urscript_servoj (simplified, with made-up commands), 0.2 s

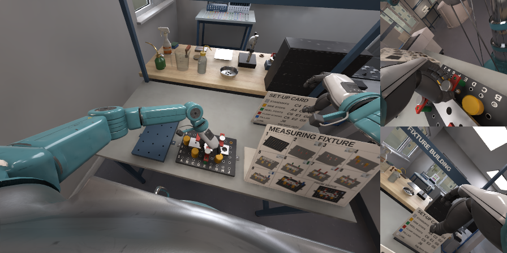R joints 42 63 -39 134 17 -69 62, 502 -268 384, 56 0 -83, 83 0 56, 65, tips 15 6 125, 24 87 125, 7 87 126. L joints 57 20 -80 80 90 -62 -61, 382 6 97, -1 1 -100, 35 94 1, 33, tips 16 -23 125, 24 -71 126, 6 -71 125. Torso joints 472. Base. Head 14 53. Camera 97 19 660, 58 15 -80, 25 -97 0
right: servoj([0.7402, 1.1037, -0.6839, 2.3459, 0.2969, -1.2051, 1.0897])
right: rq_move(81)
right: set_thumb([0.015, 0.006, 0.125])
right: set_index([0.024, 0.087, 0.125])
right: set_middle([0.007, 0.087, 0.126])
left: servoj([0.9897, 0.3528, -1.3939, 1.4040, 1.5705, -1.0759, -1.0713])
left: rq_move(168)
left: set_thumb([0.016, -0.023, 0.125])
left: set_index([0.024, -0.071, 0.126])
left: set_middle([0.006, -0.071, 0.125])
set_torso([0.472])
set_base([0.000, 0.000, 0.0000])
set_head([0.2495, 0.9330])

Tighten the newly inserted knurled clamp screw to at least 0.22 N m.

right: servoj([0.7404, 1.1026, -0.6848, 2.3459, 0.2951, -1.2074, 1.0895])
right: rq_move(80)
right: set_index([0.024, 0.086, 0.125])
left: servoj([0.9218, 0.4619, -1.3918, 1.6284, 1.2415, -0.8779, -0.4801])
left: rq_move(167)
left: set_thumb([0.015, -0.023, 0.125])
left: set_index([0.023, -0.071, 0.126])
left: set_middle([0.006, -0.070, 0.125])
set_base([0.000, 0.000, -0.0002])
